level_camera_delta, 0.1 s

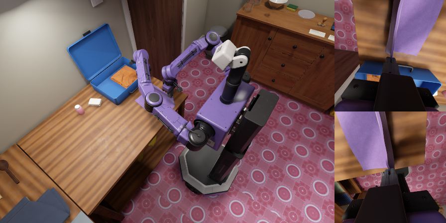R -9 969 776, 0 100 1, 62 -1 79, 4. L -182 966 910, 0 100 0, -62 0 -79, 3. Base. Camera 1085, -3 83 55, 100 3 0

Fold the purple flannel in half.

R491504487500500499502 L489504486501500499502 B500500500
